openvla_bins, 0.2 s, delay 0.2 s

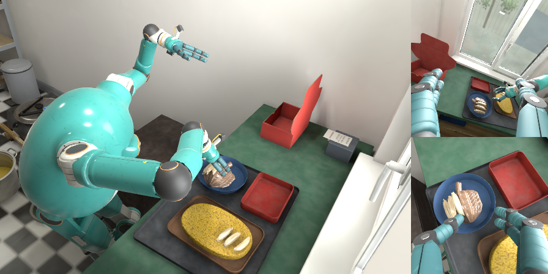R 49 109 1245, 38 53 76, 59 50 -64, 55, tips 0 -37 145, 12 35 147, -12 35 147. L -37 -317 1334, 81 51 -29, -44 22 -87, 126, tips 0 75 145, 12 -74 147, -12 -74 147. Base. Camera 986, 6 -79 -62

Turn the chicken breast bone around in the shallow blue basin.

127 118 139 130 107 117 94 128 129 128 128 127 128 128 128 128 128 128 128 128 128 128 255 128 128 128 128 128 128 128 128 128 128 128 128
